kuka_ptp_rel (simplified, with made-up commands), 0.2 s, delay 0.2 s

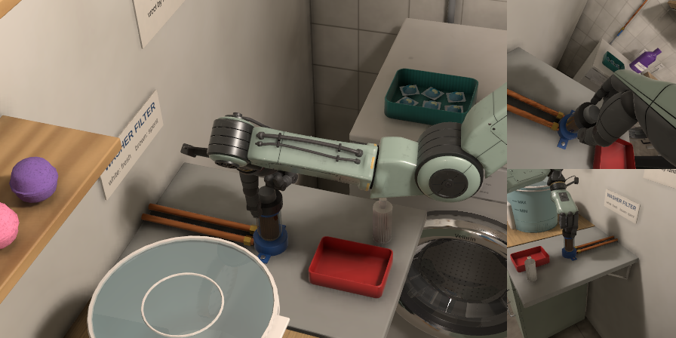R joints -11 35 64 -37 -107 98, 682 -14 127, 0 0 -100, -12 -99 0, 38, tips 19 17 149, 19 96 150, 8 52 89, -13 48 79. Torso joints 837. Base. Camera 191 1058 1198, 33 -69 -65, -93 -37 -8

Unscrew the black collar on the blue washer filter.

PTP_REL {A1 -0.10, A2 -2.94, A3 5.22, A4 -0.68, A5 2.84, A6 -7.62}
GRIP(33.6)
SET_thumb({thumb_x 0.0, thumb_y -1.7, thumb_z 0.0})
SET_index({index_x 0.0, index_y -1.1, index_z 0.0})
